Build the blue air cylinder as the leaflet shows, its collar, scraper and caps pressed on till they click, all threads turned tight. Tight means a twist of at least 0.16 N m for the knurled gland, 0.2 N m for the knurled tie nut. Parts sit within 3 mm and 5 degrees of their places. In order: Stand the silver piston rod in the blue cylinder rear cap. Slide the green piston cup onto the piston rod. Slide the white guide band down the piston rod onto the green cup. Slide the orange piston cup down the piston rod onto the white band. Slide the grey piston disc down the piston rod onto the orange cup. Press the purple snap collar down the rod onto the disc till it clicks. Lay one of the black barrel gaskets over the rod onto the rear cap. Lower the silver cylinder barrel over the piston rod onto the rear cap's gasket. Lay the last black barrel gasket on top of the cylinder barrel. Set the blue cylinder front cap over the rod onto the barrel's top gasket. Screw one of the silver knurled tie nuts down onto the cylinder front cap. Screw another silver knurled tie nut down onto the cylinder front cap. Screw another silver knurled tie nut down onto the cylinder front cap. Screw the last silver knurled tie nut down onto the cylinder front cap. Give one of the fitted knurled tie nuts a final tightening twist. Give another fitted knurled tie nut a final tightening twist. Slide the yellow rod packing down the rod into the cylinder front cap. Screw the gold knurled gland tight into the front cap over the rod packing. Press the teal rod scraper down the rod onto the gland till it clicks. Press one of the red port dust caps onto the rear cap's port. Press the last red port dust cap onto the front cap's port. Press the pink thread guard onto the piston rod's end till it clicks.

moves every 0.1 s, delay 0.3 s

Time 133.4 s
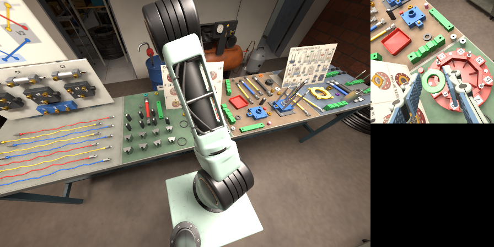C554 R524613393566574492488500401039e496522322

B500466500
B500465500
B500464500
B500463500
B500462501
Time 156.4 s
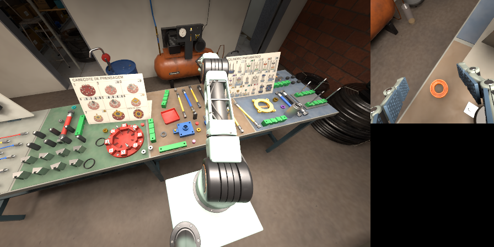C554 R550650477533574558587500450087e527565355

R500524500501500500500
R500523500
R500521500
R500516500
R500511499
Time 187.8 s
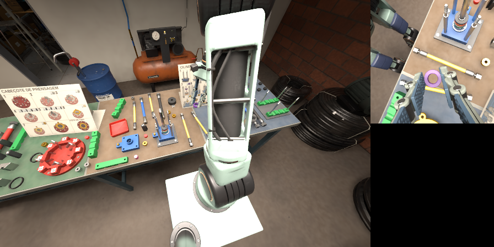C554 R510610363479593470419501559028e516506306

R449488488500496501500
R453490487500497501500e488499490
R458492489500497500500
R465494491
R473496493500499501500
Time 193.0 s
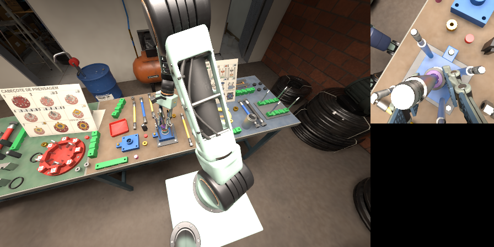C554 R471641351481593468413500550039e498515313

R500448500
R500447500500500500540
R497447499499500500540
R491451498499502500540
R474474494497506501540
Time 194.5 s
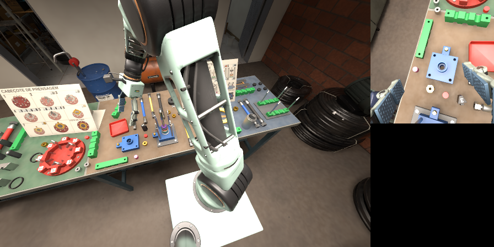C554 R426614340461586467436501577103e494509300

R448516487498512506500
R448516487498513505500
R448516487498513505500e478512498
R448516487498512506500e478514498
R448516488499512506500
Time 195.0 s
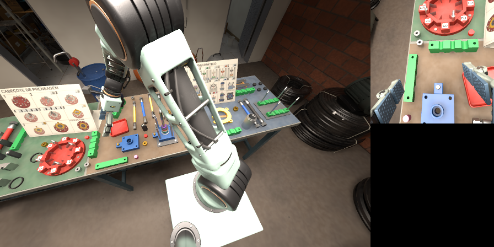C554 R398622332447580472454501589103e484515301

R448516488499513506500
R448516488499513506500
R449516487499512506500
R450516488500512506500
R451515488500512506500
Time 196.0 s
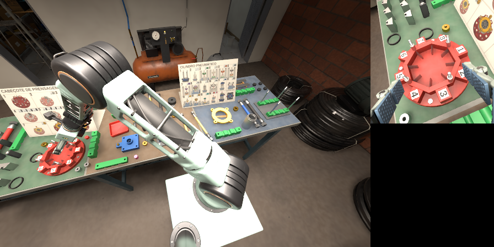C554 R345638319425566495494501600103e461535299

R494502500
R498500501
hold
hold
B500501500
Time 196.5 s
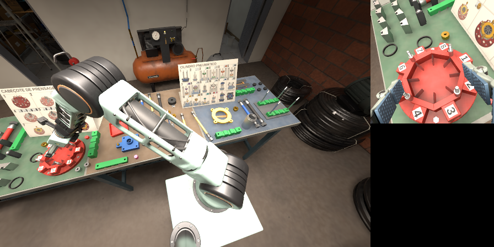C554 R339639317424565499499501600103e457539299

B498504500
B496509500
B495514500
B494519500
B492523500
B490527500
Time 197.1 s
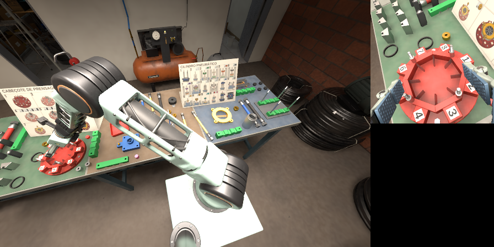C554 R339639317424565499499501600103e456539299

B489530501
B488532501
B487534500
B486536500
B486538500
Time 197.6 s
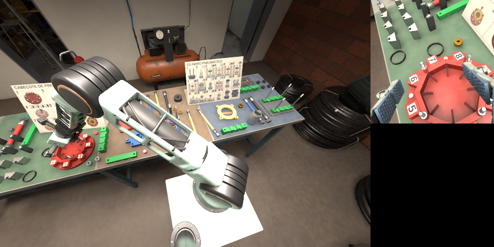C554 R339639317424565499499501600103e456539298

B486538500
B487537500
B487535501
B487534501
B488532500
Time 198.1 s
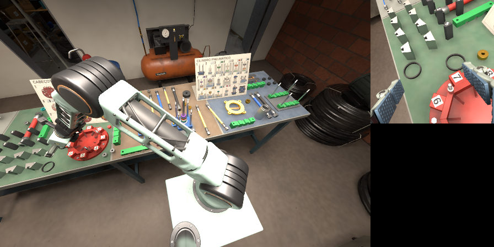C554 R339640317424565499499500600103e456539298

B489530500
B490527500
B491523500
B493519500
B495515500
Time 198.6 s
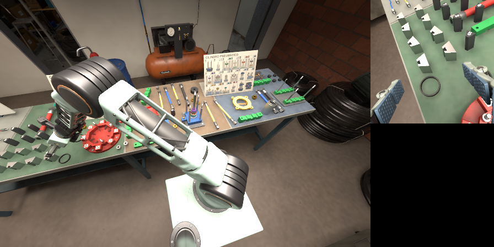C554 R339640317424565499499500600103e456539298

B497510500
B498505500
hold
hold
hold
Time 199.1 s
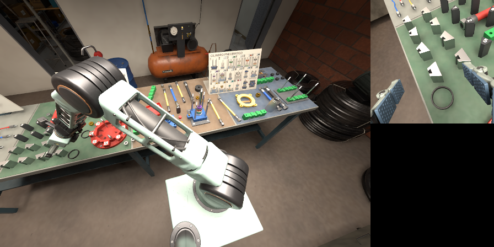C554 R339640318424565499499500600103e458539299

hold
hold
R500510501
R499519503
R499519503500501500500
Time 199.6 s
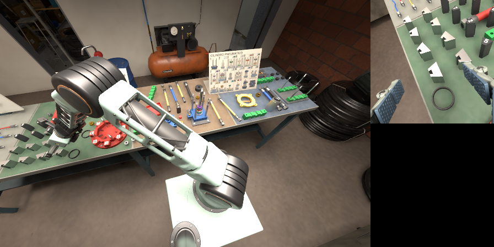C554 R339639317424565499499500600103e457539299

R499512502501501501500
R500505500
R500502500
hold
hold
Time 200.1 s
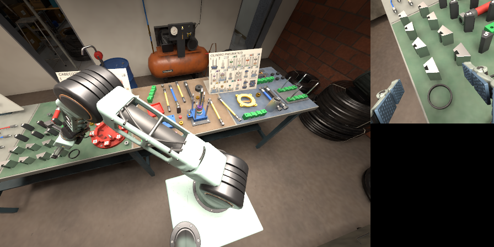C554 R339647319423564500500500600103e454543299

R501508499500500500467
R501517498
R501523498
R500523499
R500523500
R500523500
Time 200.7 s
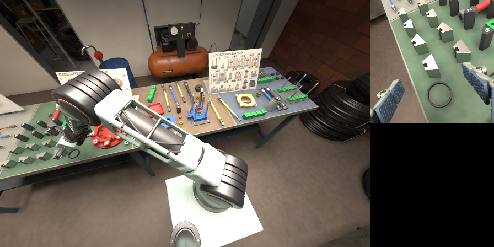C554 R339652318423564500500500600092e452547297

R501523500
R501520501
R500515500
R500511500
hold
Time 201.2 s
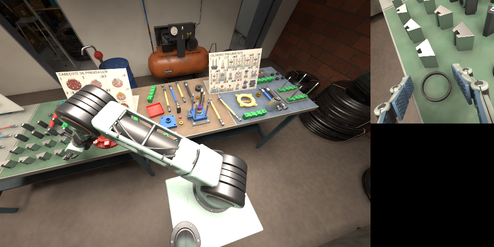C554 R339664318423564500500500600070e447555296

hold
hold
hold
R500500500500500500481
hold
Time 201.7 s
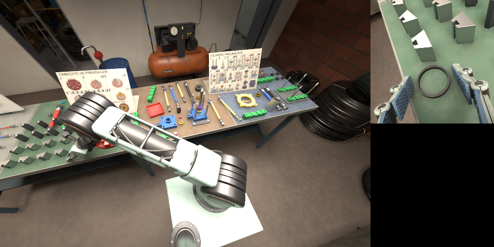C554 R339668318423564500500500600069e446557296

hold
hold
hold
hold
R500501499500500500490
hold
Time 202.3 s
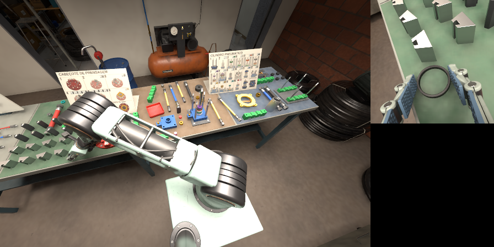C554 R339668318423564500500500600057e446557296

hold
hold
hold
hold
R500489500
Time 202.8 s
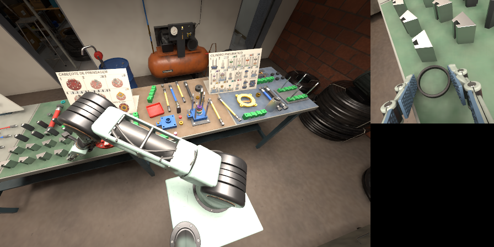C554 R339668318423564500500500600057e446557295

R500476500
R500461501
R503455502
R516456506500501500500
R531462511500502500500
R542472514500503500500
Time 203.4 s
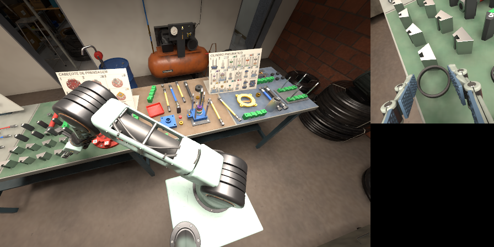C554 R340653318423564500500499600057e452546297

R547479516500503500500
R549482517500503500500
R551482518499503499500
R550483517499503499500
R550483518500504499500
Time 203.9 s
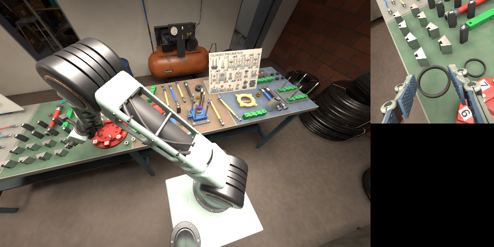C554 R362638326423563505505499600057e465527295

R550483518500504500500
R550482518500503500500e530478496
R550482518500503499500
R549483517500503499500
R549482518500503500500
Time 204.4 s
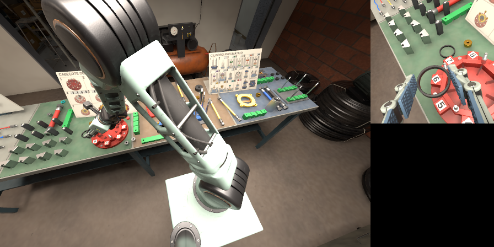C554 R389628335423564510512499599057e482513294

R550482519499504500500
R550482518499504500500
R550482517500503500500
R551482518500503499500
R551482519500504499500
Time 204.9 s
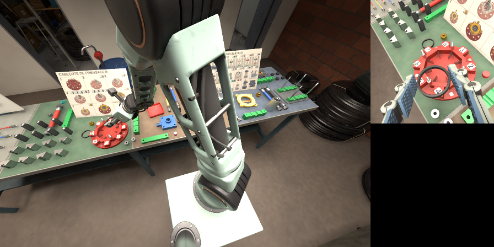C554 R415618344424564514519500598057e500504291

R549482518500504500500
R550482519500504500500
R551483519499503500500
R550485519499503500500
R550487520500504500500
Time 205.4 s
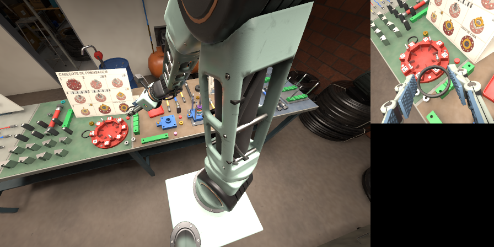C554 R443608354426564520525499597057e515499285

R551489520500505500500
R552492521500505500500
R552495521500504499500
R551497522500504499500
R551499522500505500500
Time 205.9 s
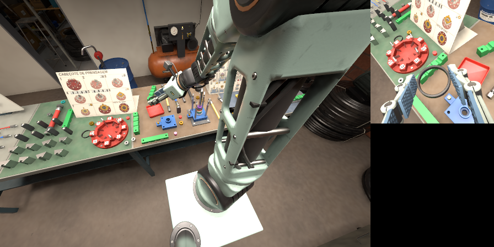C554 R471602364427564525533500595057e523498282

R551500522500506500500
R551500521500505500500e498506522
R550500521500505500500
R551501522500505500500
R547501520500505499500
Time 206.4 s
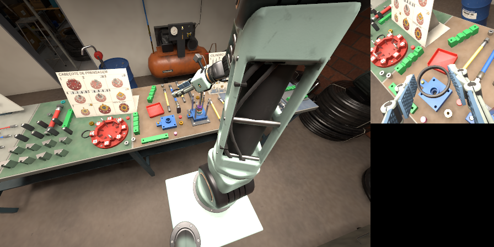C554 R498601376430564531541500591057e523500291

R543500518500505499500
R536500515500504500500
R529500512500503500500
R519500508501502500500
R511500505501502500500
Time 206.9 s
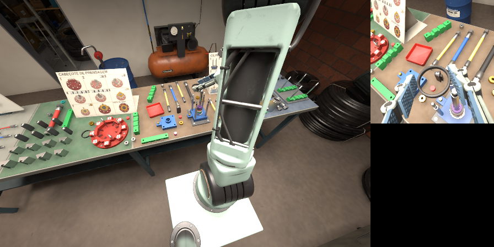C554 R523601386433565536548500588057e526505305

R505500502
hold
R500500500
hold
R499501500
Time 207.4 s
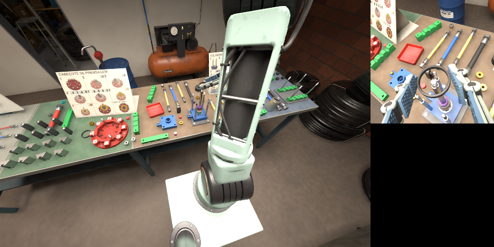C554 R529601388434564539550500586057e527506308

R496508501
R492516502
R494526501
R498535500500500499500
R501545500e499519531
R500551500e500524536
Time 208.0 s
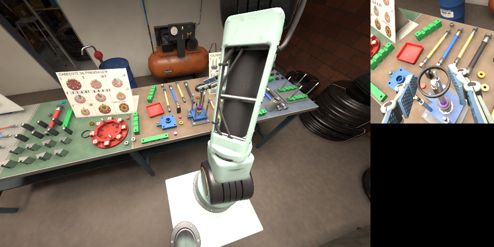C554 R527607389434564538550500587057e527508312

R500553500500500500500e504528536
R501551500e506529533
R501550499e506530531
R500544500e505528526
R500536500
